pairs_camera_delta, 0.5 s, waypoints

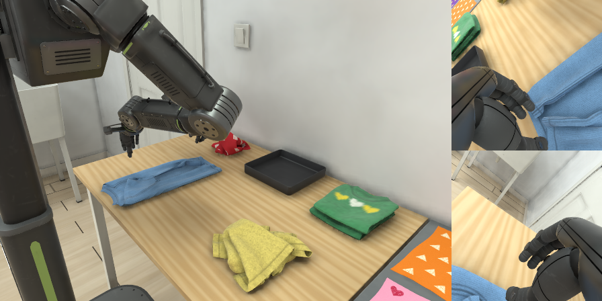R -315 1 1034, -6 85 52, -47 -48 74, 30, tips 12 18 104, 18 61 105, 3 61 105, -10 61 102, -23 63 92. L -112 -47 1151, -10 84 53, -65 -46 60, 31, tips 12 -18 104, 18 -61 105, 3 -61 105, -10 -61 102, -23 -63 92. Base. Camera 1311, -1 -91 -42

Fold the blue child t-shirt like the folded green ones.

R: position x=+43 y=+40 z=-71 rotation rx=-1.5 ry=+21.0 rz=+8.8 grip=+4 thumb thumb_x=+0 thumb_y=-3 thumb_z=+0 index index_x=+0 index_y=+3 index_z=+0 middle middle_x=+0 middle_y=+2 middle_z=+0 ring ring_x=+0 ring_y=+2 ring_z=+0 little little_x=+0 little_y=+2 little_z=+0 | L: position x=-107 y=-6 z=+13 rotation rx=-4.4 ry=-11.6 rz=-10.4 grip=+4 thumb thumb_x=+1 thumb_y=+2 thumb_z=+0 index index_x=+0 index_y=-3 index_z=+0 middle middle_x=+0 middle_y=-2 middle_z=+0 ring ring_x=+0 ring_y=-3 ring_z=+0 little little_x=+0 little_y=-2 little_z=+0 | base forward=+0 left=+0 turn_left=+0.0
